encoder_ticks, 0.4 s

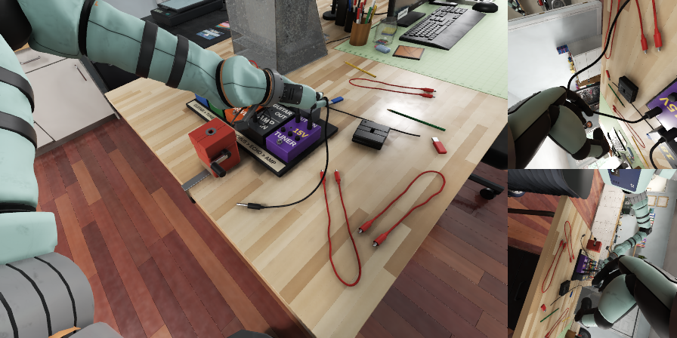R joints 94 125 -80 113 -35 67 28, 441 -366 270, 73 23 -65, -30 95 0, 14, tips 14 21 90, 14 58 92, 5 37 62. L joints 133 71 -132 114 -17 -17 72, 621 163 188, 86 6 -51, -6 100 1, 13, tips 14 -21 91, 15 -58 92, 5 -36 63. Torso joints 165. Base. Head 28 38. Camera 187 39 484, 54 36 -76, 45 -89 -11
3114,3465,1142,3333,1652,2813,2367,14,14,21,90,14,58,92,5,37,62,3557,2856,548,3340,1860,1852,2864,13,14,-21,91,15,-58,92,5,-36,63,165,0,0,2048,2362,2483

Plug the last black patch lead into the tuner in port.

3115,3466,1144,3334,1651,2814,2368,14,14,21,91,14,58,92,5,37,62,3575,2856,532,3348,1855,1850,2877,13,14,-21,91,14,-57,92,5,-36,63,164,0,0,2048,2362,2483
